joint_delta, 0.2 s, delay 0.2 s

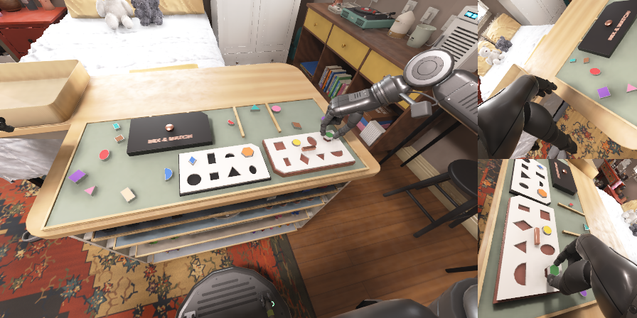R joints 77 80 -58 99 114 -73 -45, 458 -373 51, 0 1 -100, 48 88 1, 8, tips 16 32 125, 15 65 126, 7 45 62, -10 43 56, -22 42 51. L joints 103 84 -71 103 99 -75 -4, 468 409 144, 0 0 -100, -90 43 0, 96, tips 15 12 123, 21 -106 124, 4 -106 125, -13 -107 122, -28 -104 102. Torso joints 182. Base. Camera 153 -18 415, 58 -16 -80, -22 -98 4

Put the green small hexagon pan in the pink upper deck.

R490502498497508508478492t501510498i502490497m500500500r500500500l501499501 B500500500
